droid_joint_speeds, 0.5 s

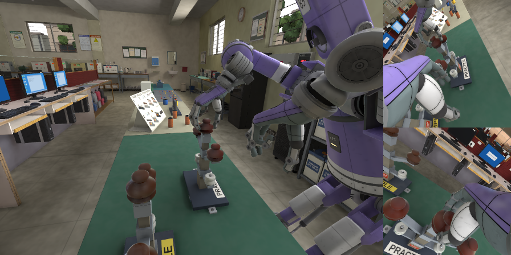R joints 147 26 -108 114 73 -67 84, 504 7 260, 0 1 -100, 98 18 0, 43, tips 14 17 124, 25 75 125, 6 74 125, -10 42 56. L joints 102 87 -55 128 112 -69 -19, 383 243 272, 0 0 -100, -50 86 0, 60, tips 15 -9 125, 24 -84 125, 7 -84 125, -10 -40 66. Torso joints 384. Base. Camera 557 574 456, -1 -94 -34, -100 0 2

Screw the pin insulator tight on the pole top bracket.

[0.01, -0.65, -0.07, -0.65, 0.61, -0.95, 1.57, 0.71, 0.000, 0.000, 0.000, 0.000, 0.000, 0.000, 0.000, 0.000, 0.000, 0.000, 0.000, 0.000, 0.00, 0.00, 0.00, 0.00, -0.01, 0.00, 0.01, 0.37, 0.000, 0.000, 0.000, 0.000, 0.000, 0.000, 0.000, 0.000, 0.000, 0.000, 0.000, 0.000, 0.001, 0.000, 0.000, 0.000]
